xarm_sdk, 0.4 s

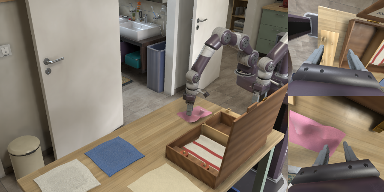R 499 -279 64, 1 0 -100, 87 48 1, 47. L 333 41 183, 1 0 -100, 100 -1 1, 75. Base. Camera 1711 579 953, -61 -63 -47, -72 70 0
right.set_servo_cartesian([498.7, -279.4, 64.2, 179.2, 0.3, 118.9])
right.set_gripper_position(421)
left.set_servo_cartesian([333.1, 41.2, 182.7, 179.3, 0.1, 89.2])
left.set_gripper_position(681)
base.move(0.0, 0.0, 0.0)

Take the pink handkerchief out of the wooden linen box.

right.set_servo_cartesian([490.8, -286.1, 107.1, 179.7, 0.6, 126.7])
right.set_gripper_position(512)
